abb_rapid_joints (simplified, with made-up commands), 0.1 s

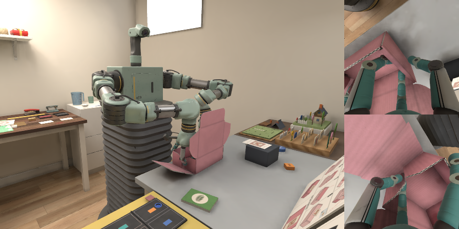R joints 78 23 -87 93 -131 107 108, 489 -71 837, -8 3 -100, -30 95 5, 63, tips 0 -7 144, 89 51 135, -6 7 145. L joints 82 36 -94 120 -146 102 145, 468 136 857, 24 1 -97, -2 100 0, 33, tips 0 25 147, 21 -12 147, -21 -12 147. Torso joints 336. Base. Camera 1033 -678 1236, -70 67 -22, 69 72 1
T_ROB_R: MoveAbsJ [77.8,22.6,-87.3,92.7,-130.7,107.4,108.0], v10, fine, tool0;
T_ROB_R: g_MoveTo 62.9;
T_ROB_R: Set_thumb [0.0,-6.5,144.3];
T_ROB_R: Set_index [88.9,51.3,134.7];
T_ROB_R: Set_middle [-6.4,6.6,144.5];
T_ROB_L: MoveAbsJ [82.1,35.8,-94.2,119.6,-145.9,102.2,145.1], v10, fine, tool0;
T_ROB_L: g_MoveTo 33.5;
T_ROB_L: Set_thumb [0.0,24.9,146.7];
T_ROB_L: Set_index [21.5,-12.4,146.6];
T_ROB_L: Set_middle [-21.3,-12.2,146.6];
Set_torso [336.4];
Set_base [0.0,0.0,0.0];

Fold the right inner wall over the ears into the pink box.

T_ROB_R: MoveAbsJ [77.6,22.7,-87.4,92.8,-131.0,107.1,108.0], v20, fine, tool0;
T_ROB_R: g_MoveTo 48.0;
T_ROB_R: Set_thumb [0.0,-1.8,141.8];
T_ROB_R: Set_index [85.1,48.5,137.9];
T_ROB_R: Set_middle [-0.3,-0.9,139.8];
T_ROB_L: MoveAbsJ [80.3,35.6,-94.9,118.8,-147.5,101.0,145.5], v150, fine, tool0;
T_ROB_L: g_MoveTo 34.1;
T_ROB_L: Set_thumb [0.0,25.5,147.1];
T_ROB_L: Set_index [21.9,-12.7,146.7];
T_ROB_L: Set_middle [-21.7,-12.6,146.7];
Set_base [0.1,0.1,0.0];
